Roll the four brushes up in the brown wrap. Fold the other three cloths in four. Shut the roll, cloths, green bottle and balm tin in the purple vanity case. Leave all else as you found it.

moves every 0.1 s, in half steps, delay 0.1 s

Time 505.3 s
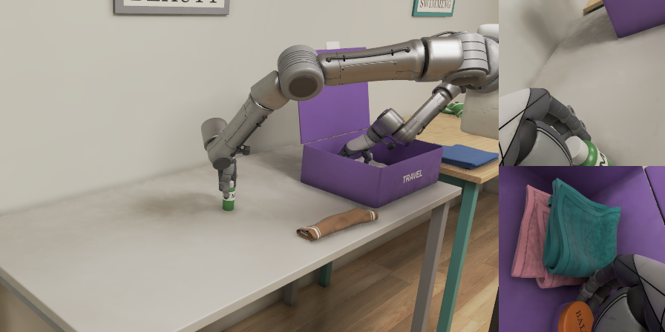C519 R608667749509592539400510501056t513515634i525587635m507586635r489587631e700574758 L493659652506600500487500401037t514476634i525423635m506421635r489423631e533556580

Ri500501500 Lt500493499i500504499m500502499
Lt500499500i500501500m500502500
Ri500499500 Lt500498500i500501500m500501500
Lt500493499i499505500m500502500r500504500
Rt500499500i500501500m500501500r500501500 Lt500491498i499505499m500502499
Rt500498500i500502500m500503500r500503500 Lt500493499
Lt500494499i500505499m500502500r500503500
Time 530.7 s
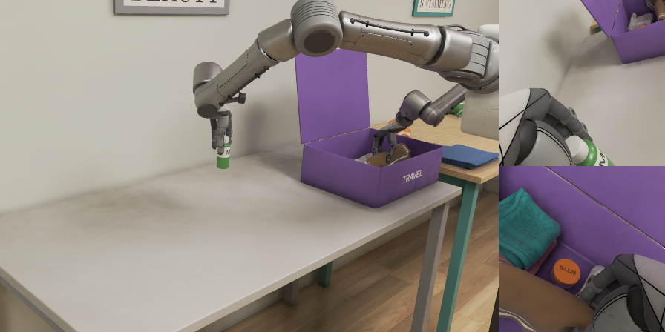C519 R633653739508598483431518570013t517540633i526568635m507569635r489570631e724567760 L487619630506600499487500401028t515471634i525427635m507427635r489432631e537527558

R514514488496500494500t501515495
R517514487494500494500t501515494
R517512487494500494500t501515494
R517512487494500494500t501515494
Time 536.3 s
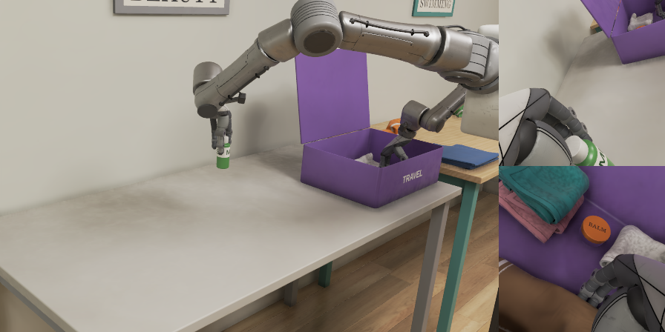C519 R642664730523592468435539565057t513515634i525588635m507587635r489588632e722569760 L487619630506600500487500401028t515471634i525427635m506428635r489432631e537527558

R499498502t500498500i500501500m500501500r500501500
R501498503t499496500i500504500m500504500r500504500
Rt499494500i500507500m500506500r500507500
Rt499492500i500508500m499508500r500508500
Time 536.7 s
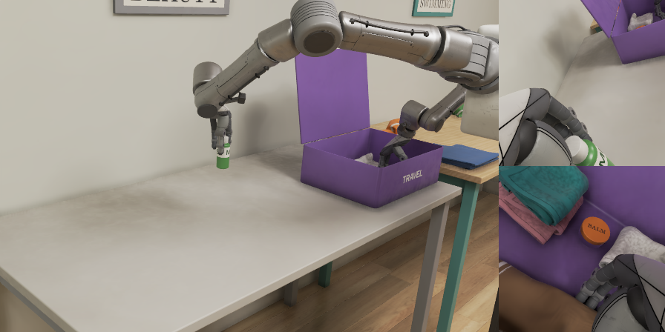C519 R641664730523592468435539565066t512510634i525592635m507592635r489592632e722569760 L487619630506600500487500401028t515471634i525427635m506428635r489432631e537527558

hold
Rm500503500
hold
R502496501502500501500t500499500i500501500m500501500r500502500
R500486500501500503500
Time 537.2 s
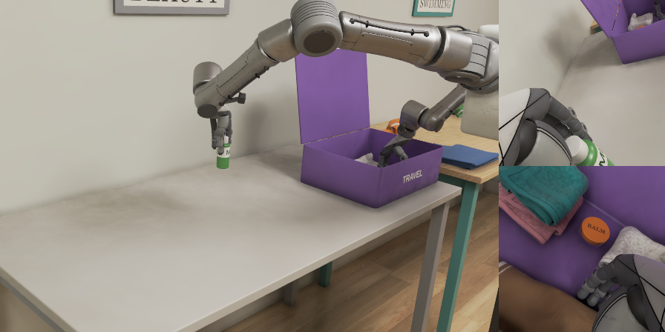C519 R641664730523592468435539566077t511504634i525597635m507597635r489598632e722569760 L487619630506600499487500401028t515471634i525427635m506428635r489432631e537527558

R499476502503500503500t500499500i500502500m500502500
R499468504503500503500t500499500e498478506
R498464506503500503500t500499500r500501500
R496460505
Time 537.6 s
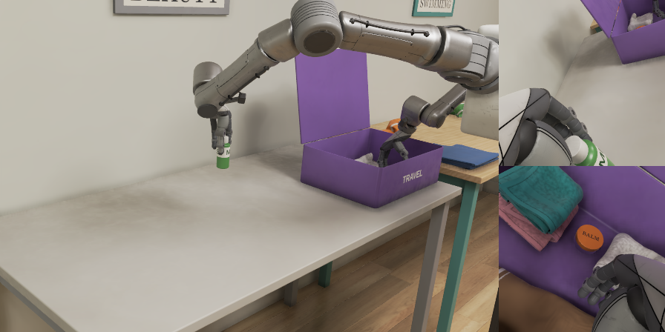C519 R640657731521593470435536567080t511503634i525599635m507599635r488600632e723565761 L487619630506600500487500401028t515471634i525427635m506428635r489432631e537527558

R496458507501500503500
R495458509
R494458511
R494456513
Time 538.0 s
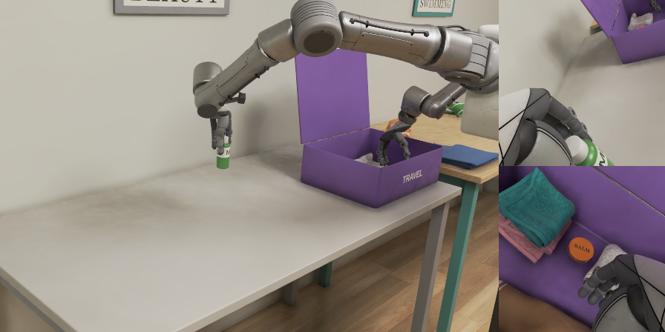C519 R639649733520594471434535567081t511503634i525599635m507599635r488600632e724560762 L487619630506600499487500401028t515471634i525427635m506428635r489432631e537527558

R496454513502500501500
R495454515
R498456514e496460505
R498458514e499466504 Lt502484496i498513496m501503499
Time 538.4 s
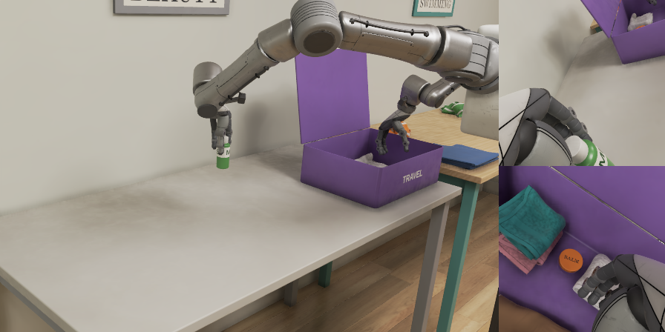C519 R637640736520594472434534567081t511503634i525599635m507599635r488600632e724553763 L487619630506600499487500401028t515471634i525427635m506428635r489432631e537527558

R498464514e501474503
R499472510e499480502
R499478508
hold
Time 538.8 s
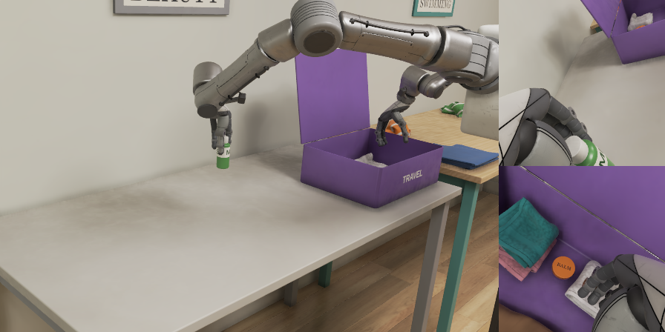C519 R637634739520594472434534567081t511503634i525599635m507599635r488600632e725548763 L487619630506600499487500401028t515472634i525427635m507428635r489432631e537527558

R502496501
hold
hold
R506492506499500504500t500501500m500499500r500499500 L516494507
R513484513500502506500t500503500i500497500r500498500 L530494518500502500500
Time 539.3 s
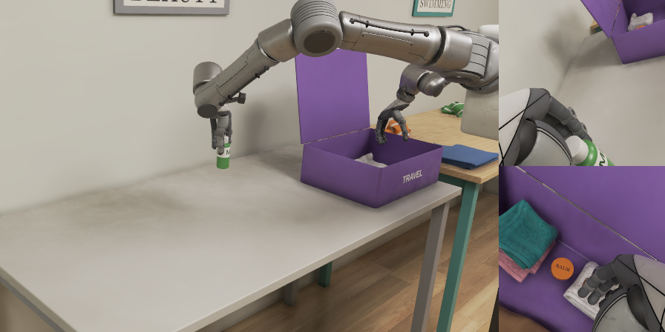C519 R636633739519594471434534567080t511503634i525599635m507599635r488600632e725547763 L488619631506600499487500401028t515472634i525427635m507428635r489432631e537527558

R517478518499502508500t500500499i500498500r500500499 L542492526
R520474523499502510500t500502500i500497500m500497500r500497500 L551490531500504500500
R521470526500502513500t500504500i500497500m500498500 L556490535500506500500
R522468528500504513500t500510501i500493501m500496500r500496500 L561492539500506500500
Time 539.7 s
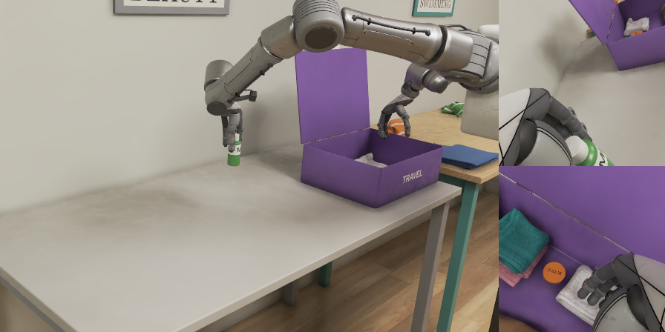C519 R640628744512595471433529568075t511505634i525596635m507597635r488597631e734543761 L498618637506600499484500401028t515472634i525427635m507428635r489432631e538524558

R524466531498504512500t500502500i500498500m500498500r500498500 L566492543500506500500
R521464532498502514500t500501500i500498500r500497500 L568492543500506500500e498498508
R522464530498502514500t500507500i500495500m500497500 L570492544500506500500e497500510
R520466530498502512500t500502500i500498500r500497500 L567492545502504501500e496494518
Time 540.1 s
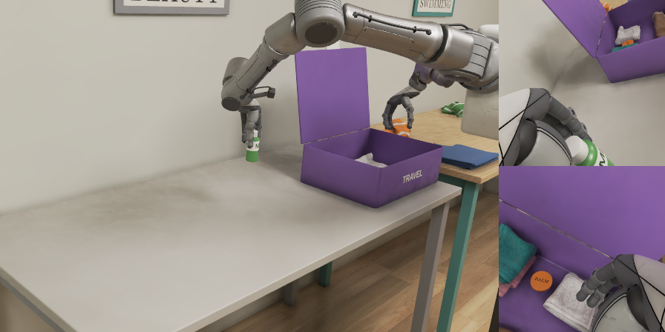C519 R644620751501595470431523569063t512513634i525590636m506593635r489593631e745537758 L513616647506600498480500402028t515472634i525427635m507428635r489432631e538522558

R519468527498502512500t500502500i500498500m500498500 L564494544502504501500
R515470526498502512500t500505499i500496499m500496499r500497500 L562496541501506498500
R513472525499504510500t500499500i500500499m500498500r500498500 L562498541501506498500
R513472525497502510500t500499500i500501500 L564498544500504500500
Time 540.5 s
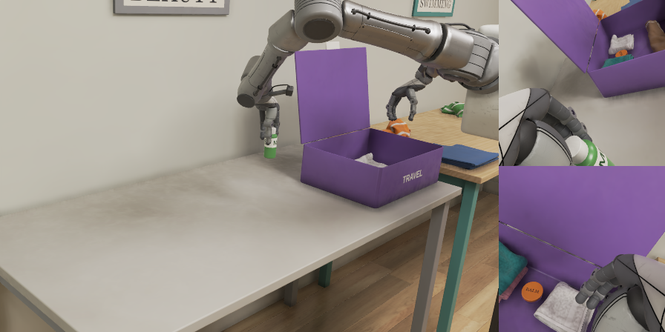C519 R646614756494595469431519570057t513515634i525587635m506590635r489591631e752532754 L525616655506600499477500403028t515472634i525427635m507428635r489432631e537520563

R512472527497502510500i500502501m500499501r500499500 L565498546500504500500
R512470529497502510500t500501500i500499501r500498500 L568498549500506500500
R510470528497502510500t500503500i500498500m500499500 L568498549
R508470526496502511500t500508499i500495499m500498499r500498500 L570498550502504501500
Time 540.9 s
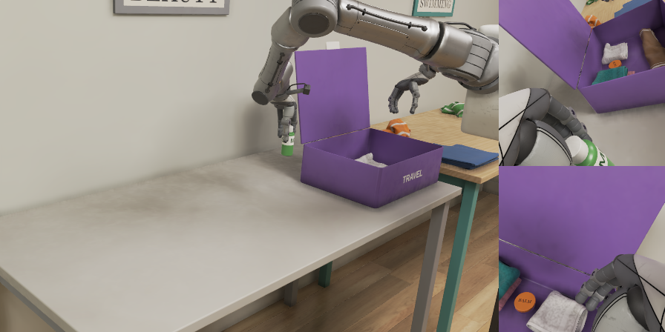C519 R648609762487593466431516570059t513514634i525588636m506589636r489589631e757528751 L539616666506600498474499403028t515472634i525427635m507428635r489432631e536517572

R508472526499502510500t500501500i500499500m500499500 L569500548503504499500
R507472523499500510500t500505500i500497500m500497500r500498500 L567500547501506498500
R507474523498500508500t500497500i500501500m500498500r500499500 L562500543
R505476523498502508500t500498500r500499500 L558500542502504501500
